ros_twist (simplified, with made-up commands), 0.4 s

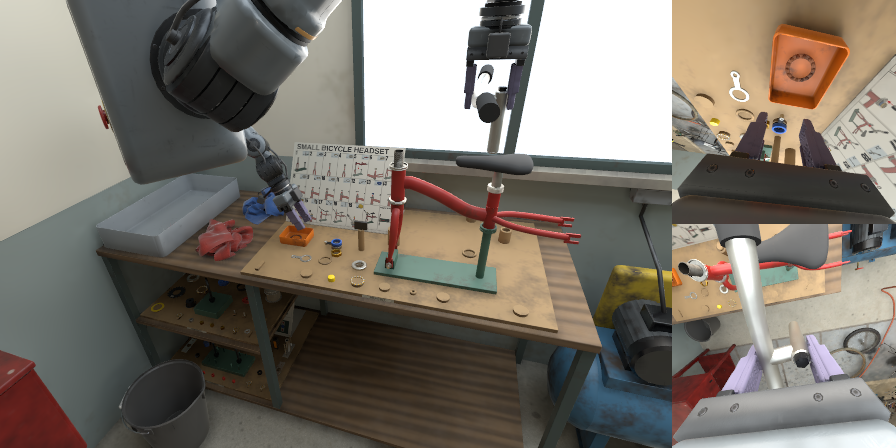R 514 -240 539, 0 0 -100, 64 -77 0, 61. L 346 288 95, 30 -36 -88, 77 64 0, 46. Base. Camera -79 -694 698, 42 75 -50, 85 -52 -6

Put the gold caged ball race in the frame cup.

right_twist: {linear: {x: 0.000, y: 0.000, z: 0.000}, angular: {x: 0.00, y: 0.00, z: 0.00}}
right_gripper: {position: 0.051}
left_twist: {linear: {x: 0.015, y: -0.209, z: 0.016}, angular: {x: 0.28, y: 0.22, z: 0.00}}
left_gripper: {position: 0.049}
cmd_vel: {linear: {x: 0.000, y: 0.000}, angular: {z: 0.000}}
